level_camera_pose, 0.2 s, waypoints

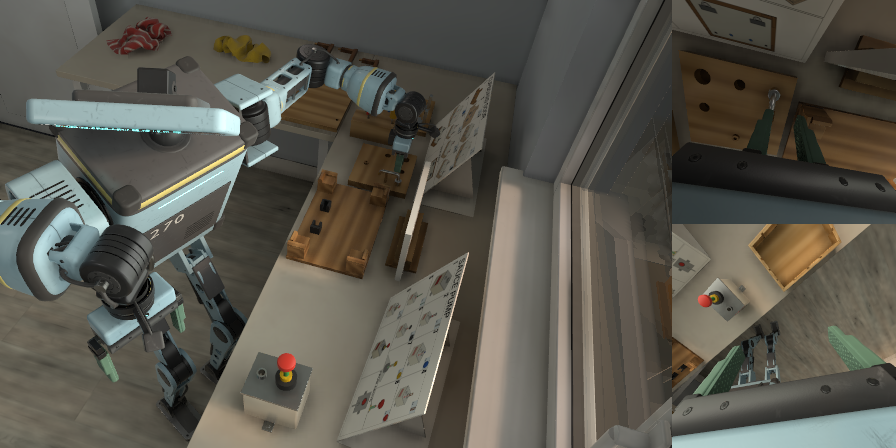R -238 780 459, 0 100 0, -67 0 -74, 110. L 272 1115 1321, 0 100 -1, -28 -1 -96, 28. Base. Camera 1234, 5 72 69, 100 -7 0
R441695365500600500433500426110 L568779580500600499472499404028 B500500500

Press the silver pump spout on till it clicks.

L570783584500600500472500404029
